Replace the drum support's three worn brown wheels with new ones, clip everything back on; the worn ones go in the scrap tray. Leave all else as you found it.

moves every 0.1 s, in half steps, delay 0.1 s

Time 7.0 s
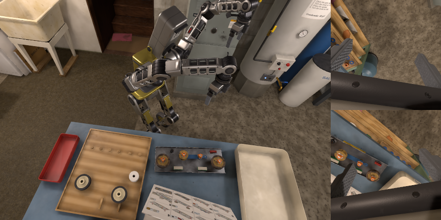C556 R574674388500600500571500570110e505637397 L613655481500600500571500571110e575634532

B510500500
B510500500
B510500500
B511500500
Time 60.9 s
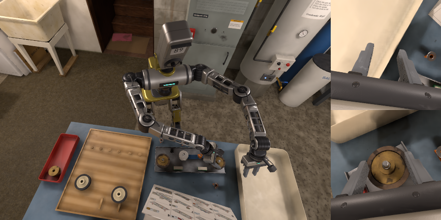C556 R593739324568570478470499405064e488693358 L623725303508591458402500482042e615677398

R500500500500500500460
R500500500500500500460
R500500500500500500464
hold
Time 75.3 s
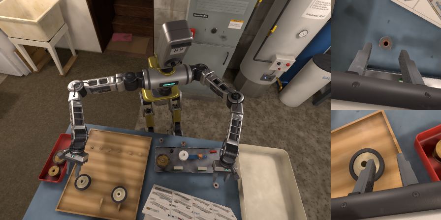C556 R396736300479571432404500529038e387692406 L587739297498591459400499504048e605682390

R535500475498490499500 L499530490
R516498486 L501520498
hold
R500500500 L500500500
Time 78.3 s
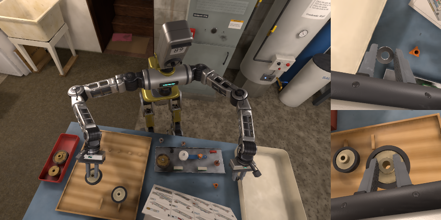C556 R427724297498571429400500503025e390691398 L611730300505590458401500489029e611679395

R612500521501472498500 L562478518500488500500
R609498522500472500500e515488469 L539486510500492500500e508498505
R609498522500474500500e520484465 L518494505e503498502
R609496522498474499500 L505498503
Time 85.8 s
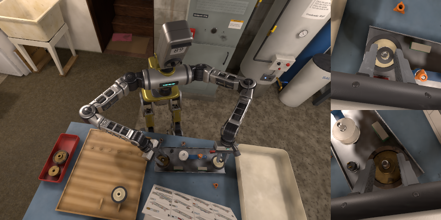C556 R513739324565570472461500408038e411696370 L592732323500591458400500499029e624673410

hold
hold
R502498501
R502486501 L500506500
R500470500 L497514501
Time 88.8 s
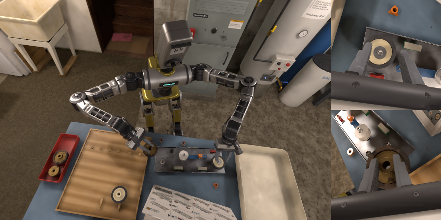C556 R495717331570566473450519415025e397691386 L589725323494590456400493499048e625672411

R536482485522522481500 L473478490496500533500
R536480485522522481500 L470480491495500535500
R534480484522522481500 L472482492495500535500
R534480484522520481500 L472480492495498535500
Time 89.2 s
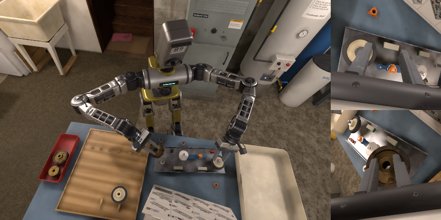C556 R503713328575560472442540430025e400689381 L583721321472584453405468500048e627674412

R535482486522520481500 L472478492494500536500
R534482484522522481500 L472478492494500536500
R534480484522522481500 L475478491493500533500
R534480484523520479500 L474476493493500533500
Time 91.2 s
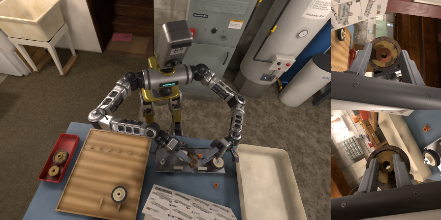C556 R540694310578534447482593533025e428688359 L557695312418488443504401514048e625712411

R504498498 L497498501500500504500
R500500500
L500500500
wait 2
L491500499
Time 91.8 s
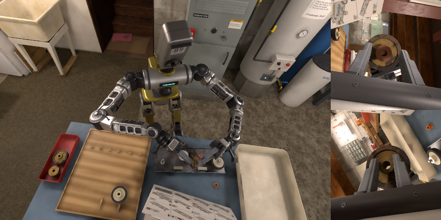C556 R541693309578533446485592535025e430689358 L557694312419485443507401515048e624714411

L482498498
L474498496
L473496495
L476498497
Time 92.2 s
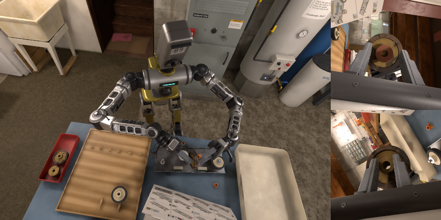C556 R541693309578533446485592535025e430689358 L553694311419485443507401515048e623714409

L483498497
L491500499
hold
hold
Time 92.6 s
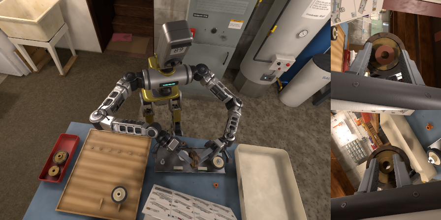C556 R541693309578533446485592535025e430689358 L549693311419485443507401515048e622714407

hold
L500500500500500500472
hold
hold
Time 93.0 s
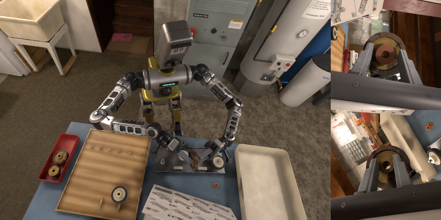C556 R541693309578533446485592535025e430689358 L549693311419485443507401515033e622714408

hold
L503500499
L517502503
L532504506e514496516
L532506509498502496500
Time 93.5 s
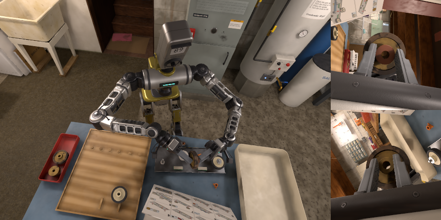C556 R541693309578533446485593535025e430689358 L551693311419486443507401515033e622714408

R497500501502500501500 L523510508496504491500
R485504502501502506500 L497518508496508481500
R464508505501504510500e473486513 L473524509493510470500
R436514512503506518500e452480524 L461526509494512465500
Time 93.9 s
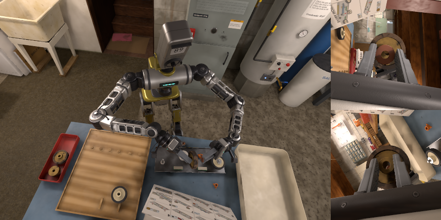C556 R539693309577535446483592536025e429689359 L555696313416491446500402517033e624712410

R410520514506508525500e445480531 L460528510494512465500
R398524519505510529500e438482539 L463528510491512466500
R395526521505510529500e440490543 L463530510493512467500
R393524520505512529500e443492545 L464528508494512465500
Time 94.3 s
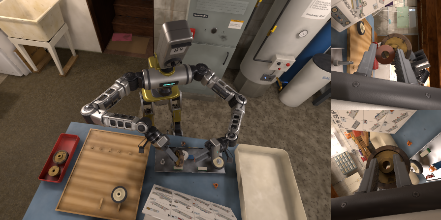C556 R521698313566549443470587540025e417684365 L547702315412510454476406525033e623705406

R391524519506512532500e448492545 L464526508494512465500
R391524519506510532500e451494547 L463528510492512464500
R391524519506510532500 L464530508491512466500
R390522520504512531500 L464528508493512467500
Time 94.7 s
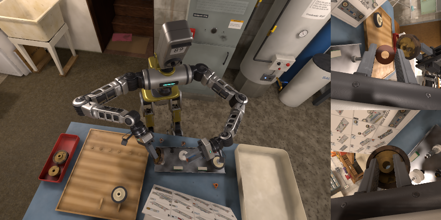C556 R497703317548564440455576546025e405683376 L539709317413532461455417533033e620697402

R390522520504512531500 L467526507494512465500
R390522520506512532500 L466526509494512465500
R390522520507512530500 L467528507493512467500
R390522520505512529500 L469528509493512467500
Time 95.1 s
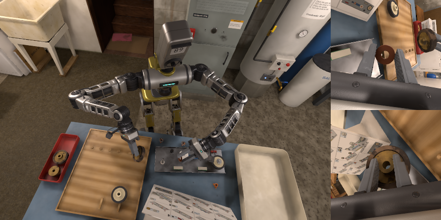C556 R473708322526575439443562553025e397685387 L531715319421551467439433542033e615690396

R390520520504510531500 L469526509494512465500
R390520520506510532500 L467526507492512464500
R390520520506512532500 L468526506491512466500
R390518520504512531500 L470526507493512467500
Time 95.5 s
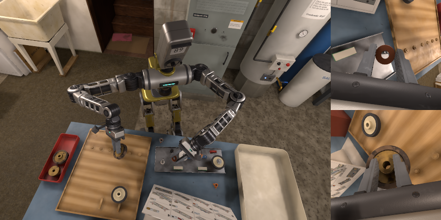C556 R449713326503581442435546560025e390688398 L524721320434569470428454552033e607682391

R389518522504512531500 L470526507494512465500
R389518522506512532500 L470524507491512466500
R391518523507512530500 L470524507493512467500
R392516522505512529500 L470524507493512467500
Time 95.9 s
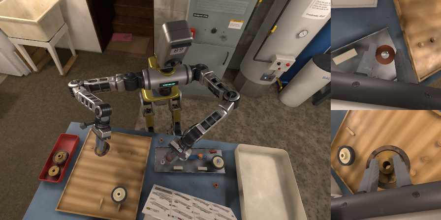C556 R424717331478581445431527568025e386691410 L517727322451582471424477561033e596675387

R392516522504512531500 L472522506491510469500
R395516524504510531500e496518547 L479516503493508477500e450476492
R403514522503510528500e497520543 L487512501498504485500e467488496
R427510515502508520500 L494506501500502493500e485498498
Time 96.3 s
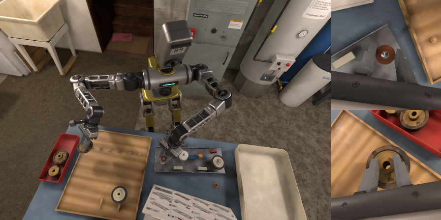C556 R400721336456575451433508574025e385694422 L511731323468590469427498568033e584670384

R454506509503504514500
R479500503
R494500501
hold
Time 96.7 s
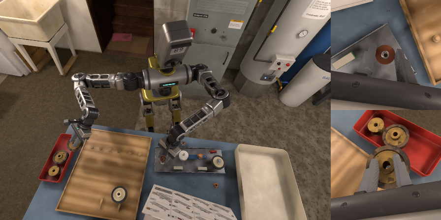C556 R388722339446571455436500577025e385695426 L510732323471591469427500569033e582669384

hold
R490502505 L501510503
R474508512 L498520506
R450514523 L500530504
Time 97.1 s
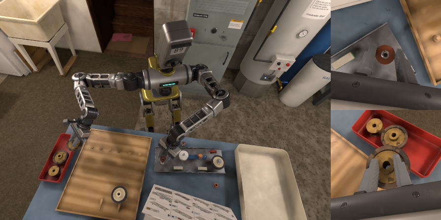C556 R387723339446571454436500576025e385695428 L510734323471591469427500569033e582670384

R433520531 L499538502
R423526536 L499546502
R424532535500502500500 L500550500
R446546525e509508539 L500542500
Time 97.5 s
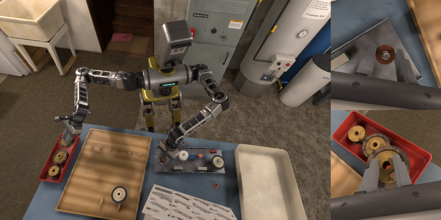C556 R371728346446571455436500577025e386696440 L510743324471591469427500569033e582673383

R473558513e506512520 L500532500
R490558505 L500516500
R499550502 L500506500
R502536501
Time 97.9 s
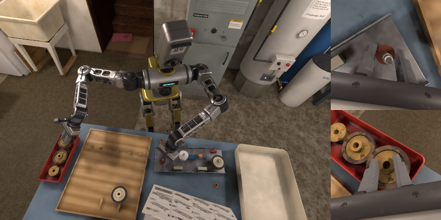C556 R366740349445571455436500577025e387698445 L510748324471590469427500569033e581676382

R503522499
R501510498
R500502500
hold
R500502500
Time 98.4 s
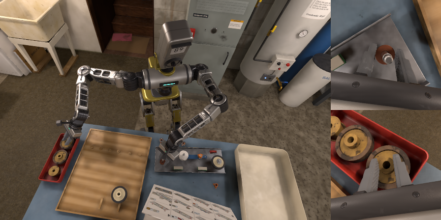C556 R366744349446571455436500577025e387698445 L510748324471590469427500569033e581676382

R500502500500500500513 L500504500500500500515
hold
hold
hold
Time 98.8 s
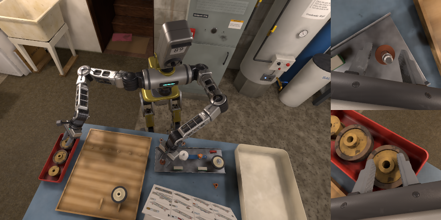C556 R366745349446571455436500577038e387698445 L510749324471590469427500569048e581677382

R500496500 L500496500
R500484500 L500482500
R501472498 L500464500
R511462490500496500500 L502444501
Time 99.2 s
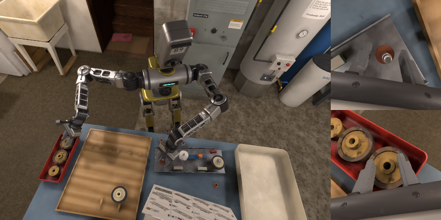C556 R366742349445571455436500577038e387698445 L510746324471590469427500569048e581676382

R526460478500490500500 L503432499
R547476459500484500500 L513440494500496500500
R569492439500478500500e490498449 L532460487502492501500
R579500431502474501500e491502440 L562486473502484501500
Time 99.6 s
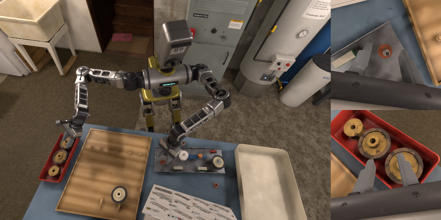C556 R374736342450571450429500571038e386696442 L512733323471590468426500567048e583670384

R582500431500472500500 L589510464500476500500
R582500431500472500500 L601520460500472500500
R580502433500472500500 L603522461500472500500
R582500431500472500500 L602520458500474500500
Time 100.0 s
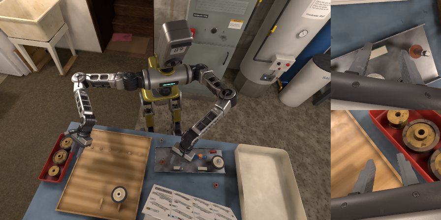C556 R392736327461571441416500554038e385695427 L532735315477590464415499553048e592670386

R580500433500474500500 L602520458501474498500
R583500432498474499500 L604520459501472498500e522510509
R582500434498472499500 L604520459498472499500
R582500434500472500500 L601518460498472499500
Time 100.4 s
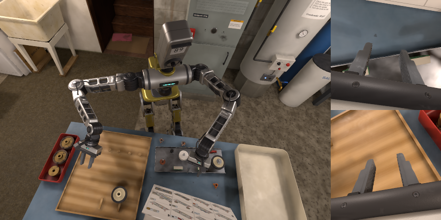C556 R410736311475571434407500536038e386693411 L555739306486591460406500534048e598674388

R580500433500472500500 L603520461500472500500
R580500433500472500500 L600520461500474500500
R581500435500474500500 L593518464500476500500
R583500436498474499500 L572512472500480500500
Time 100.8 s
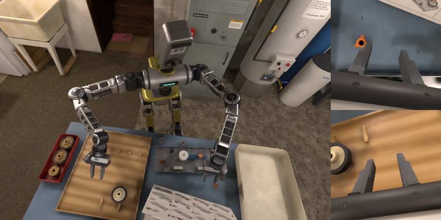C556 R428736296489571430401500515038e392691395 L577744297494591458401500514048e601679388

R582500434498472499500e542488437 L547508482500486500500
R578498436500472500500e543488440 L520504491
R572498442500476500500e547488444 L505502496
R554500459500482500500e535496460
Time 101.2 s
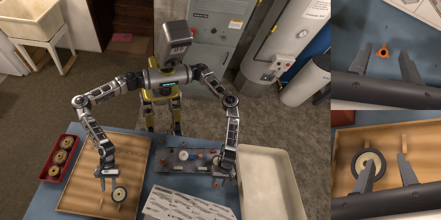C556 R446736282504571430400500495038e401689380 L586745294497591458400499505048e600683387

R533496474498488499500e522502476
R515500488e512496489
Re502502497
L500498500
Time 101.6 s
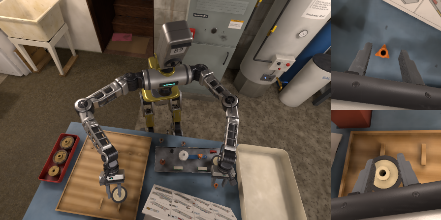C556 R453736277509571430401500487038e407688374 L586746294497591458400499506048e600684387

hold
hold
R507504504 L502514501501500498494
R512508510 L502528501
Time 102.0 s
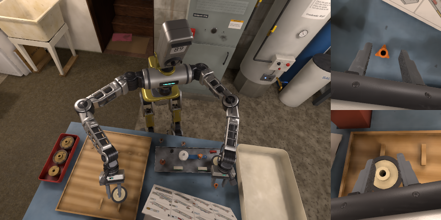C556 R453736277509570430401500488038e406689374 L586745294497591458400500505046e600683387

R514520511 L500534500
R512530507 L501528498
R508530505 L503518499
R502524504 L502506501
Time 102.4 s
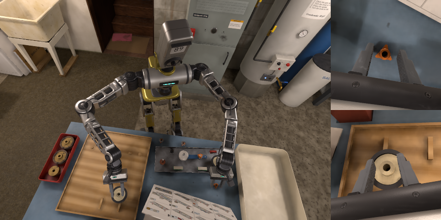C556 R456741279509570430401500488038e407690374 L586752294498591458400500506042e599686386

R500512500
hold
hold
hold
R500500500502500501478 L500498500498500499460
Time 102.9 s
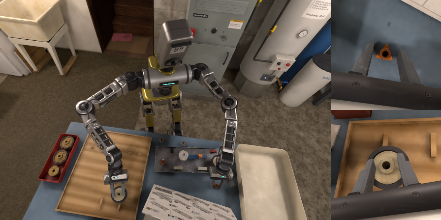C556 R456743279509570430401500488038e407691373 L586752294498591458400500506042e599687386

L500500500498500499460
L500500500500500500460
L498500499502500501482
hold
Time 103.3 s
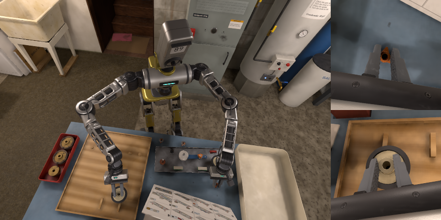C556 R456743279509571430401500488026e407691373 L586752294498591458400501505018e600686386

hold
R500492500 L502494501
R500478500 L502478501
R506458506498496499500 L500458500
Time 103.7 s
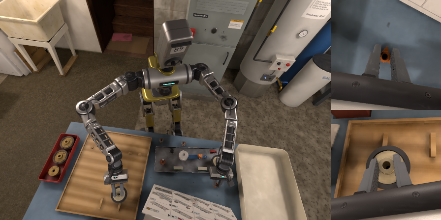C556 R456743279509571430401500488026e407691373 L586752294498591458400500506018e599686386

R513438517500490500500 L499442502
R524440529500482500500 L502432511
R539460543500472500500 L505430527500498500500
R547478553500468500500 L510444549500496500500
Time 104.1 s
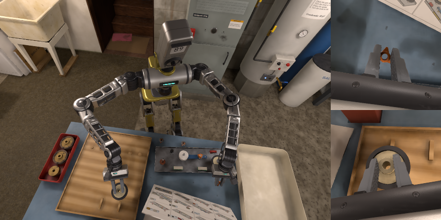C556 R459732283514571431402500480026e405688376 L586740295498591458400500505018e601680388

R548486559500466500500 L514468575500496500500
R550490560500464500500e485492519 L518488592500494500500
R550490560500464500500 L516498595502494501500e561464569
R550490560500466500500 L514502580502494501500
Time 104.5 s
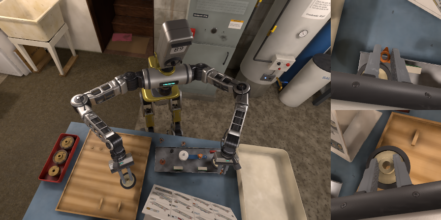C556 R469728295531571437411500455026e401687381 L589731310500590457400501502018e614669400

R548492559500466500500 L510502556
R548492559500464500500 L506502532
R547492560501464498500
R549490561501464498500
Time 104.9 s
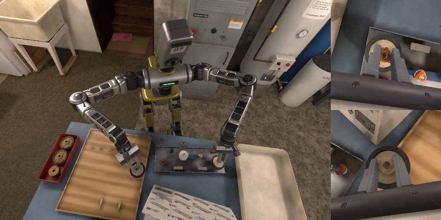C556 R480726308547571447426499433026e399686383 L592732323501590457400500499018e622665410

R549490561500464500500
R547490560500466500500
R545490559500468500500
R537494550500472500500
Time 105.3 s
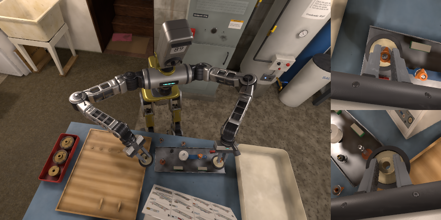C556 R491724322560571462446500416026e398687384 L592732323501591458400500499018e622665410

R525496535500480500500
R514496519500488500500
hold
hold
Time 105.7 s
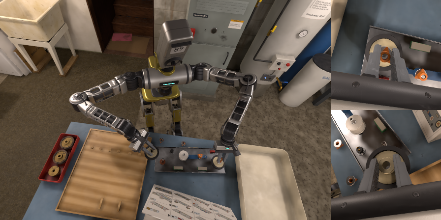C556 R497723330565571472461499408026e399686382 L592732323501591458400500499018e622665410

hold
R513500494 L498504499
R532500487 L498508496
R557500477e542488453 L499514497
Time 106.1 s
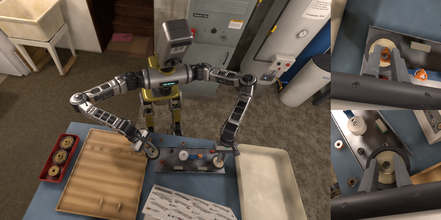C556 R499723329565571472461500408026e400686381 L591732323501591458400500499018e622666409

R571502469e558484442 L500518500
R555510476 L501524498
R530522486501500498500 L499528497
R510532495 L499524497
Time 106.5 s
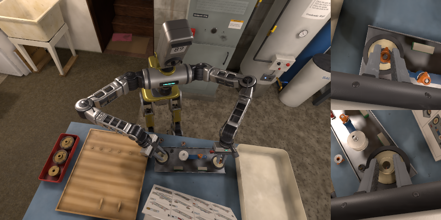C556 R512725324565571472461500408026e410684371 L591736322500590457400500499018e622667408

R504540498 L499530497
R501548498 L499524497
R501550498 L500514500
R501544498 L500506500
